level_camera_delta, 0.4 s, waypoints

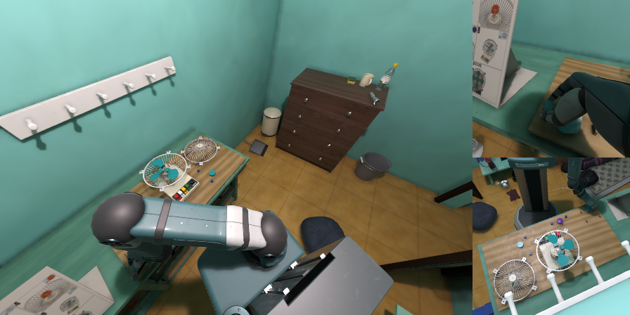R -450 839 75, -35 82 -46, -80 0 60, 11, tips 15 29 124, 15 67 125, 7 44 69. Base. Camera 1666, 0 77 64, 100 0 0

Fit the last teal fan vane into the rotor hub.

R423491638501526500489t500502499i500496499m500500500 B500500500
